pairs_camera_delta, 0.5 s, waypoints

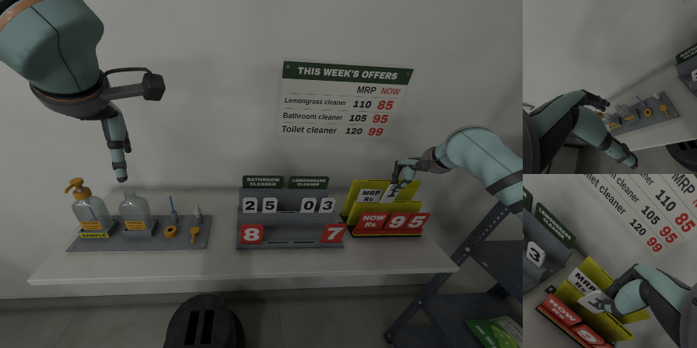R 386 35 590, -12 83 54, -6 -55 83, 0, tips 12 31 105, 17 42 105, 3 45 105. L -223 -22 329, -6 85 53, 46 49 -74, 81, tips 13 10 103, 18 -89 104, 3 -90 105. Base. Camera 505, 6 -85 -53

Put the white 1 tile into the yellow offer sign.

R: position x=+36 y=-5 z=+39 rotation rx=+0.5 ry=+0.4 rz=+0.4 grip=-1 thumb thumb_x=+2 thumb_y=+13 thumb_z=-4 index index_x=-1 index_y=-7 index_z=-2 middle middle_x=+0 middle_y=-3 middle_z=-2 | L: position x=+0 y=+0 z=+0 rotation rx=-0.1 ry=+0.0 rz=+0.0 | base forward=+0 left=+0 turn_left=+0.0
